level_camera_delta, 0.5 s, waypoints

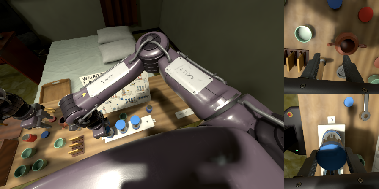R -200 562 132, 1 100 0, -38 0 93, 52. L -520 552 171, 0 100 0, -31 0 95, 44. Base. Camera 1483, 0 84 54, 100 0 0

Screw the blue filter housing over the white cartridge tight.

R499501499501632501496 L500500500500500500500 B500500500
